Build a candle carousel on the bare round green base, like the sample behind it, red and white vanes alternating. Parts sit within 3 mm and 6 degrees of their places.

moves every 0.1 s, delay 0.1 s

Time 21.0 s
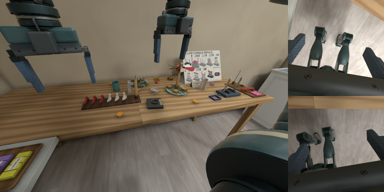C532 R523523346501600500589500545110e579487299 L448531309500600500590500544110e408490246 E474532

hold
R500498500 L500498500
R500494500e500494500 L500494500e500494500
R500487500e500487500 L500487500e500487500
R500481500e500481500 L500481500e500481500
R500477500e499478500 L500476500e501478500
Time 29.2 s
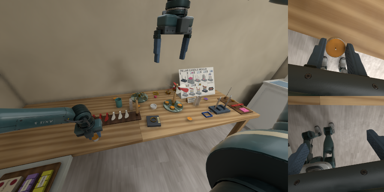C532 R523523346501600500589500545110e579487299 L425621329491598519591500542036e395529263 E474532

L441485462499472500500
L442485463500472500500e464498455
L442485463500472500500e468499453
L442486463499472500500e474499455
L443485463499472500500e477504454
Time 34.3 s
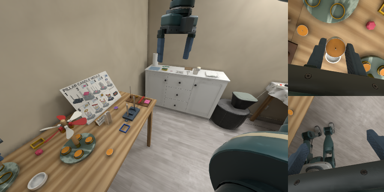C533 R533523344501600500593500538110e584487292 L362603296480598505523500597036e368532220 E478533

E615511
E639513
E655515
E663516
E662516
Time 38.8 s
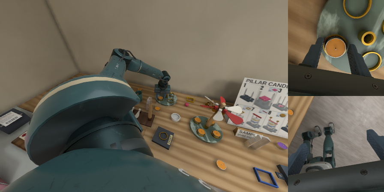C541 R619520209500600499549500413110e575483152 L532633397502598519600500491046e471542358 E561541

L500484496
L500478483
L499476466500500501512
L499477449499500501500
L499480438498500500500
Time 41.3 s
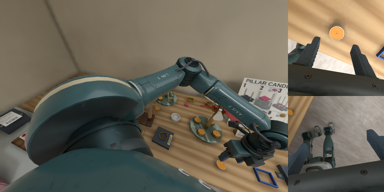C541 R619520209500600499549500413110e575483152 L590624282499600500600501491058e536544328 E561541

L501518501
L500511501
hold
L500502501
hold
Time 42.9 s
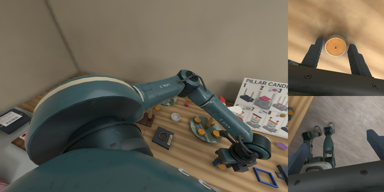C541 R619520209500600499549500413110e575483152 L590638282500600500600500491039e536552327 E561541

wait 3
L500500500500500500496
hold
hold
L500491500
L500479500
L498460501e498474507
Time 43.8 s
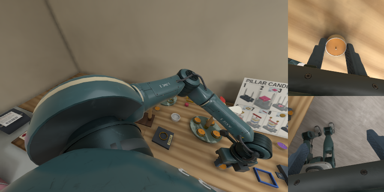C541 R619520209500600499549500413110e575483152 L589634282500600500600500491036e536550328 E561541

L496446503
L491438508
L484439514
L473445522
L464456530
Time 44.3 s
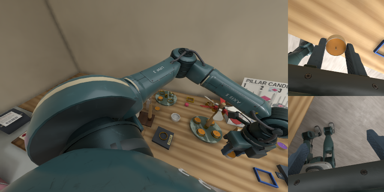C541 R619520209500600499549500413110e575483152 L583604288501600500600499491036e527532337 E561541

L456474537500500501500
L451490542e446493533
L449503545e440500531
L451511548e438506526
L456516551e437511521
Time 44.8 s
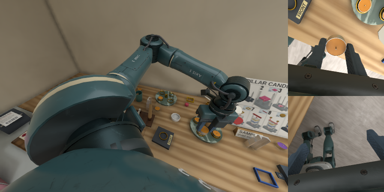C541 R619520209500600499549500413110e575483152 L558599310500600500600500491036e498529353 E561541

L463516555e441513514
L471516559e446514509
L479516563e457511504
L489515565e472508501
L497514566500500500500e485506500
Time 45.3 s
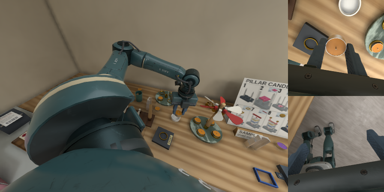C541 R619520209500600499549500413110e575483152 L545607341500600500600500491036e473535358 E561541

L504514566
L509515566
L512517565
L513520563
L513525556
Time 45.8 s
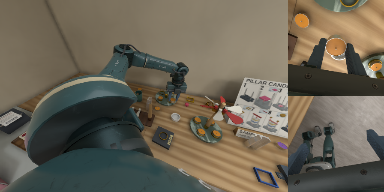C541 R619519209500600499549500413110e575483152 L548616375500600499600500491036e478539358 E561541

L511528546
L508526529
L505522515
L503515505
L502509501
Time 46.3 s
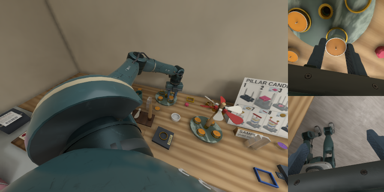C541 R619519209500600499549500413110e575483152 L551628389500600500600500491036e489546356 E561541

hold
hold
hold
L500506500
L500511500
L500513499
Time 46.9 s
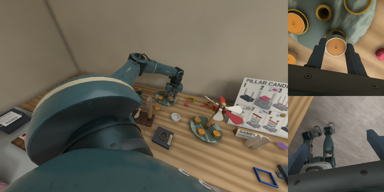C541 R619519209500600499549500413110e575483152 L551630389500600500600500491036e490547356 E561541

L500510500
L500506500
hold
hold
L500501499499500500510
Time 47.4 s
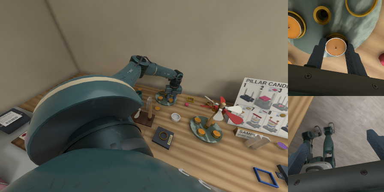C541 R619519209500600499549500413110e575483152 L551633390500600500600500491036e491549356 E561541

hold
hold
hold
L500495501
L500487501
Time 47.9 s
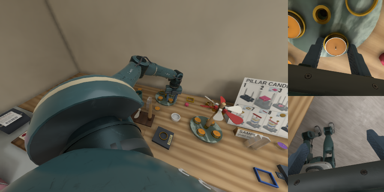C541 R619519209500600499549500413110e575483152 L551633389500600499600500491046e491549356 E561541

L494479504501500500500
L484474510
L469475520502498500511e473484505
L457482530504497500500
L449490535505496500500
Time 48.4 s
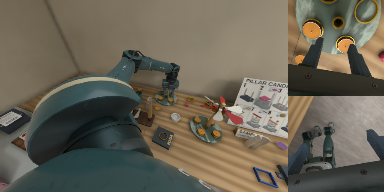C541 R619520209500600499549500413110e575483152 L540622397500600503600500493056e479543358 E561541

L446496537505495500500
L446499538506494499500
L446501537507495500500
L445504537507495500500
L445506537506495500500
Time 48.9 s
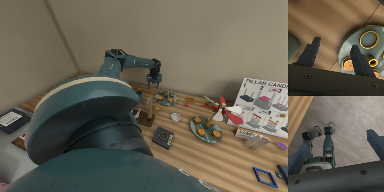C541 R619520209500600499549500413110e575483152 L512622416500599514600500502057e463543357 E561541

L448508535506495501500
L455510531505496501500
L465511524
L478511516502499500500
L490510508
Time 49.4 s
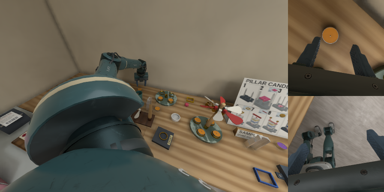C541 R619520209500600499549500413110e575483152 L490627430498598520600500508057e460546356 E561541

L495508503
L499505501
hold
hold
hold
L499507500
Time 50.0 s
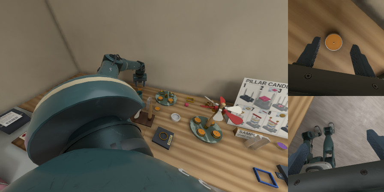C541 R619520209500600499549500413110e575483152 L489629431498598521600500508057e461547356 E561541

L498513501500500500489
L498518501
L499517501
L500514500
L500508500
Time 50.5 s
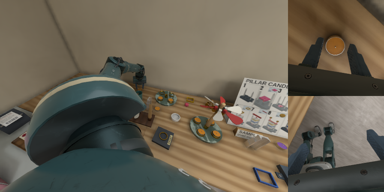C541 R619520209500600499549500413110e575483152 L489636432498598521600500508046e465551356 E561541

hold
hold
L500500500500500500487
hold
hold
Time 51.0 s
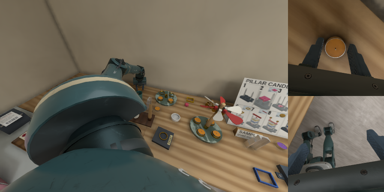C541 R619520209500600499549500413110e575483152 L488638432498598521600500508037e465552356 E561541

hold
hold
L500500500500500500496
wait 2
L500492500
L499482499
L496467494500496500500
L491456487500492500500
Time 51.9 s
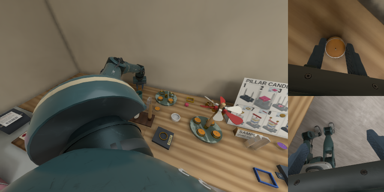C541 R619520209500600499549500413110e575483152 L488633431498598521600500508036e460548356 E561541

L485453476499488500500
L479456467499485500500
L478462465500485500500
L479469468500487500500e461503479
L484479476499492500500e474506483
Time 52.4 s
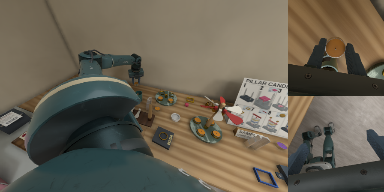C541 R619520209500600499549500413110e575484152 L480610417494598521595500531036e435543347 E561541

L490487484499496500500e484505490
L495494491e492501495
L497499495e497501498
L499500498
hold
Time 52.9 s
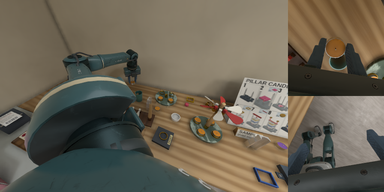C541 R619519209500600499549500413110e575483152 L475605411492598519593500536036e430544343 E561541

hold
hold
B502498498
B507493493
B515485485
B523477478
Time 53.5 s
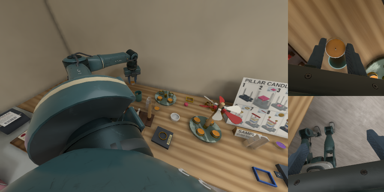C541 R619519209500600499549499413110e577483151 L476605411493598519593500536036e433544343 E561541

L502499499500500501500 B529471472
B532467469
B532466468
B531467469
B528471473
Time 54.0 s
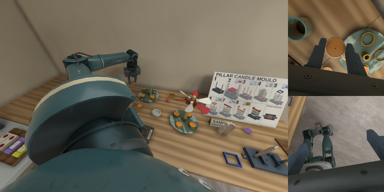C541 R619520209500600499549500413110e576483150 L475605411492598519593500536036e434544344 E561541

B523477478
B515485485
B507493492
hold
hold
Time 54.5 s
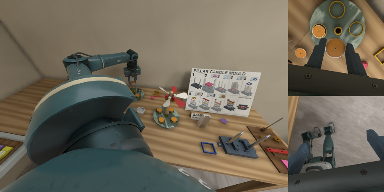C541 R619520209499600500549500413110e575483152 L475605411492598519593501536036e430544344 E561541

hold
hold
hold
hold
L499495502
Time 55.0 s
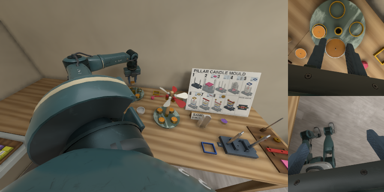C541 R619519209500600499549500413110e575483152 L475605411492598519593500536036e431544343 E561541

L497492505
L493499513500499500500
L489512522500498500500
L486529529500498500500
L485540531500497500500
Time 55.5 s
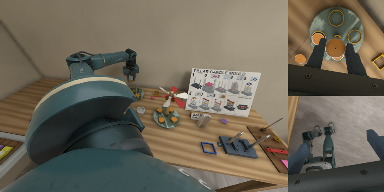C541 R619519209500600499549500413110e575483152 L471609419492598519592500538036e435543347 E561541

L488543525501497500500
L492540517501497500500
L495531509
L498521504
L499512501
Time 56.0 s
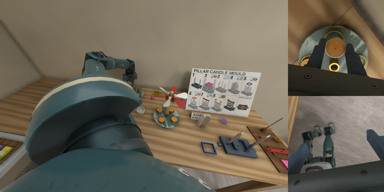C541 R619519209500600499549500413110e575483152 L467627427491598519591500542036e447544352 E561541

L500507500
hold
hold
hold
L499505500
L498510500
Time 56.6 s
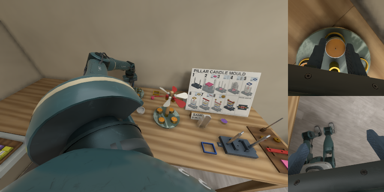C541 R619519209500600499549500413110e575483152 L467629428491598519591500542036e448545353 E561541

L499511500
L500508500
L500505500
L500502500499500499500
hold
